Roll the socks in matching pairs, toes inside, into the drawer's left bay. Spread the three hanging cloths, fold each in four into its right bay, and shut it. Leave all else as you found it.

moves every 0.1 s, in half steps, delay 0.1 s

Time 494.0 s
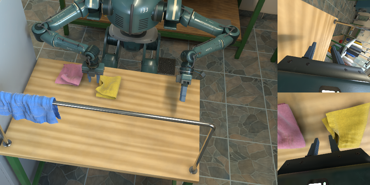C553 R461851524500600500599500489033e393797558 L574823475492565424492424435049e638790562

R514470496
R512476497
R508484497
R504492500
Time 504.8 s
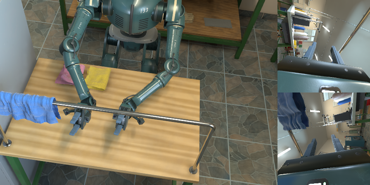C553 R448808421480456412491590457050e434798532 L496806422477453415513412546049e558816523

R499496490 L495498492
L498500498498500500500
R496500498500500500500
R498500500
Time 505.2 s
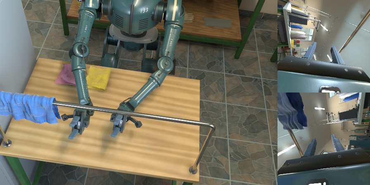C553 R447808418482450415490587451050e443804531 L494805420477450417514414548049e551814523

R500500500
B500497499
B500492496
B501485493
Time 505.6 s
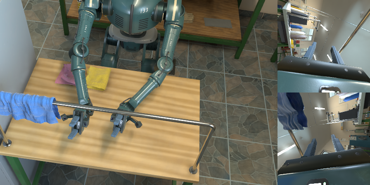C553 R447808418482450415490587451050e442804531 L494805420477450417514414548049e551814523

B501478491
B501473489
L498500500 B501469487
B502466485
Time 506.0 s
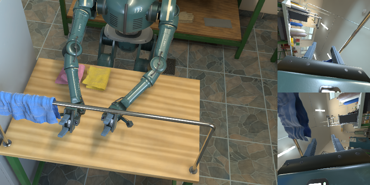C553 R434808420480450416489587451050e432804534 L481806421475450417515414548049e540814523

B502464484
B502464484
B501466485
B501468486
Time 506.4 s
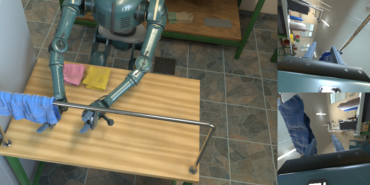C553 R410808425476450417487587452050e414804538 L457806424471450419517414547049e521814522

B501471488
B501476490
B501482492
B501489495
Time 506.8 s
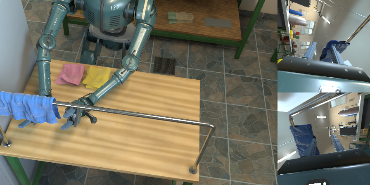C553 R391808430473450418485587452050e399804543 L438805427468450420519414547049e506814523

B500495497
hold
hold
hold
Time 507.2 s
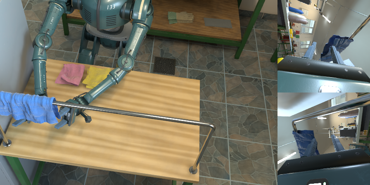C553 R386808431473450418484587452050e395804544 L433805428467450420520414546049e502814523

hold
hold
R500496498 L500496498
R501490496 L499490494
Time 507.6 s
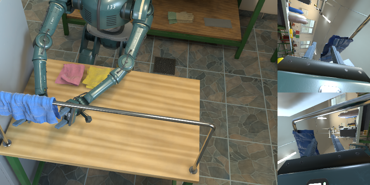C553 R386808431472450418484587452050e395804544 L433805428467450420520414546049e502814523

R502482491 L498482490
R502476489 L497476488
R502472489 L497470488
R502470489 L497468488
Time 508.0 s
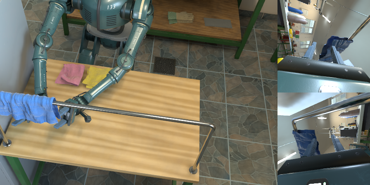C553 R386804429472450418484587452050e396803544 L433801426467450420520414546049e501812523

R502470491 L498470490
R502468491 L498470490
R501468494 L498468492500500498500
R501468496 L499468496
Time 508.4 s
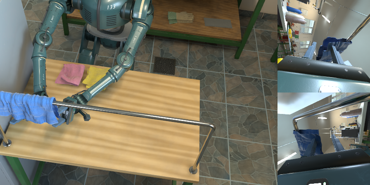C553 R387797427472450418484587452050e396799543 L432795424467450420520414546049e500808522

R499468496 L501468498
R500472498 L500470498
R500478498 L500478498
R498484500 L500488498
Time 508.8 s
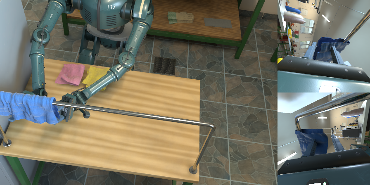C553 R387791427472450418484587453050e394795543 L432788423467450420519413546049e502806520

R500494500 L500496500
hold
R500500500 L500500500
hold
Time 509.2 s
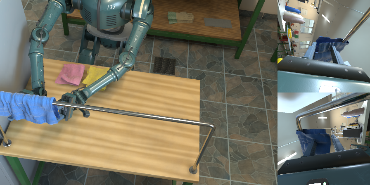C553 R387790427472450418484587453050e393794543 L432787423467450420519413546049e502805520

R500500500500500500483 L500500500500500500484
L498500500
R500498498500500500490 L500498498500500500473
R499496496500500500490
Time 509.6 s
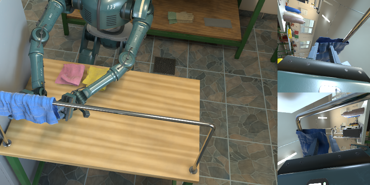C553 R387790427472450418484587453033e393794543 L432787423467450420519413546030e502805520

R500498498500500500490 L500498498500500500490
R501498498500500500490 L500498498500500500491
R500498498500500500490 L499496496500500500492
R500498498500500500490
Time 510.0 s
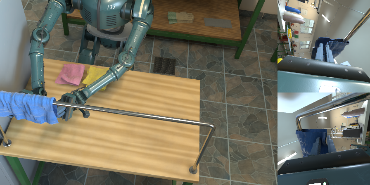C553 R387789426472450418484587452017e394794543 L432787422467450420519413546006e501805520

R500500500500500500493 L500500500500500500495
R500500500500500500489
R500500500
hold
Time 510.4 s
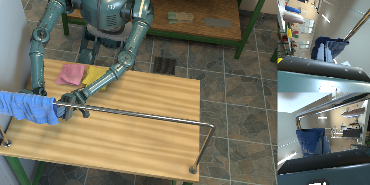C553 R387789426472450418484587453002e394794543 L432787422467450420519413546002e501804520

hold
hold
B495500501
B482500503
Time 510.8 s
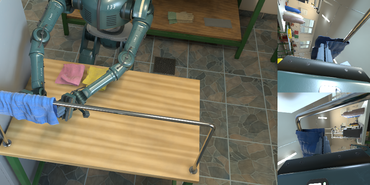C553 R387789426472450418484587453002e394794543 L432787422467450420519413546002e501804520

B466499505
B455498506
B455498506
B464498505
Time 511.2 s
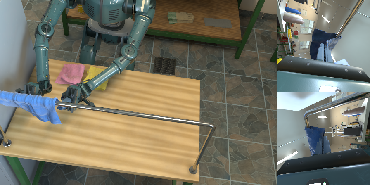C553 R392789439474450418485587452002e398794553 L437786436468450420518414547002e505804532

B481499503
hold
L499504494
hold
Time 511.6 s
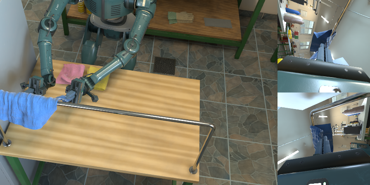C553 R395789446474450417485587452002e400794563 L440787443469450419518413547002e507805543

hold
hold
hold
hold
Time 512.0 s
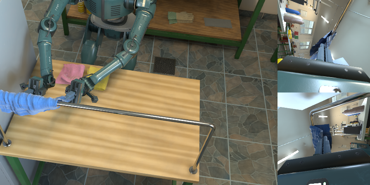C553 R395789445474450417485587452002e400794562 L440787442469450419518413547002e507804542

hold
hold
hold
hold
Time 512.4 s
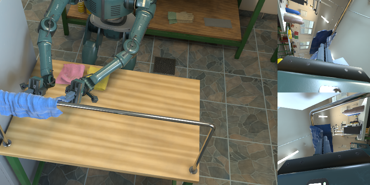C553 R395789445474450417485587452002e400794562 L440787442469450419518413547002e507804542

hold
hold
hold
hold
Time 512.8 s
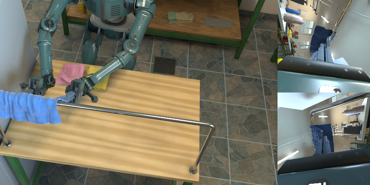C553 R395789445474450417485587452002e400794562 L440787442469450419518413547002e507804542

hold
hold
hold
hold
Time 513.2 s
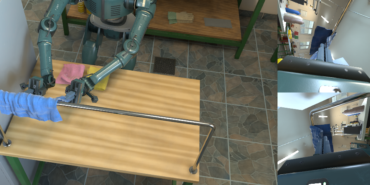C553 R395789445474450417485587452002e400794562 L440787442469450419518413547002e507804542

hold
hold
hold
hold
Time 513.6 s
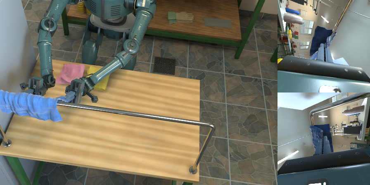C553 R395789445474450417485587452002e400794562 L440787442469450419518413547002e507804542

hold
hold
hold
hold
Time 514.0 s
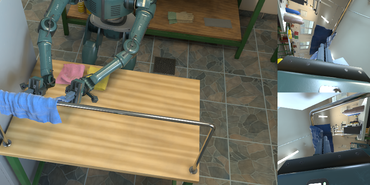C553 R395789445474450417485587452002e400794562 L440787442469450419518413547002e507804542

hold
hold
hold
hold
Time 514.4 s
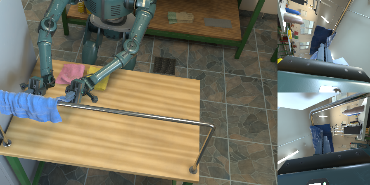C553 R395789445474450417485587452002e400794562 L440787442469450419518413547002e507804542

hold
hold
hold
hold
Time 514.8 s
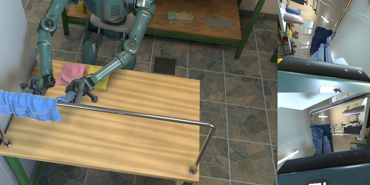C553 R395789445474450417485587452002e400794562 L440787442469450419518413547002e507804542

hold
hold
hold
hold
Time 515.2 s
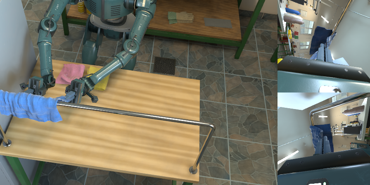C553 R395789445474450417485587452002e400794562 L440787442469450419518413547002e507804542

hold
hold
hold
hold
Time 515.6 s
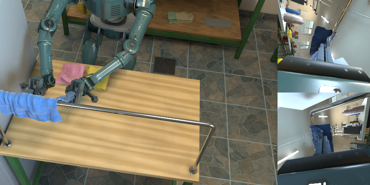C553 R395789445474450417485587452002e400794562 L440787442469450419518413547002e507804542

hold
hold
R500494500 L500496500
R502488498502500500500 L502488498502498500500
R501476496504500499500 L503478495504498499500
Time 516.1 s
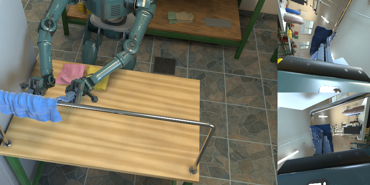C553 R395789445474450417485587452002e400794562 L440786442469450419518413547002e507804542

R503468493504498499500 L503470493504498499500
R503464493504498499500 L503466493504496499500
R503462493506498499500 L503466493505496497500
R503460493 L503466493505496497500
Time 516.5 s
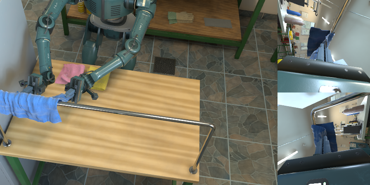C553 R395783444474452416486588454002e397789562 L441781441470452417517412545002e508802541

R503460493504498499500 L505464493504496497500
R502464491505500497500 L503466493504496499500
R501464494505500497500 L503468493506496499500
R503474495504498499500 L503476495
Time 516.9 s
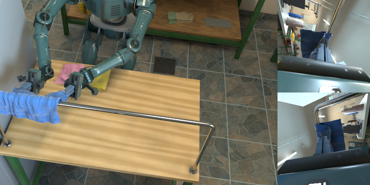C553 R395774442474456414487590458002e396784562 L441774440472456415514410542002e509800540

R500482498 L501484496502498500500
R502494498502500500500
hold
L502500500
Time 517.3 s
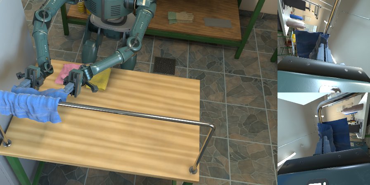C553 R396770442475458413488591459002e395782562 L441770439473458414513409540002e509798540

R500500500
hold
B496500501
B486498504
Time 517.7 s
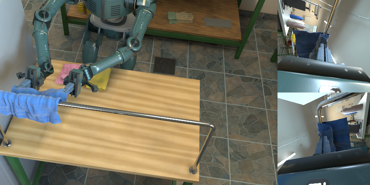C553 R396770442475458413488591460002e395782562 L442770439473458414513409540002e509798540

B472497507
B458495510
B447494513
B440492516
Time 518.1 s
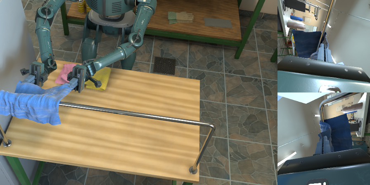C553 R400771450476458413489591459002e398782571 L446770448475458413512409541002e512798551

B437492516
B439493516
B444493514
B451494512
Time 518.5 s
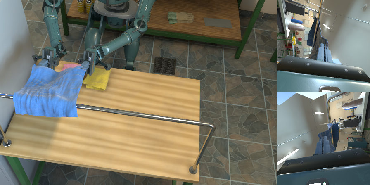C553 R411770473480458412491591459002e403782594 L457770473479457412510410541002e518798578

B462495510
B476497507
B490499503
hold
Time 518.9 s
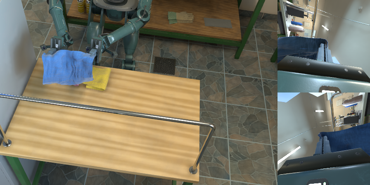C553 R418770489483458411492591458002e405782608 L463769490481457411509410542002e521798596

hold
hold
hold
hold
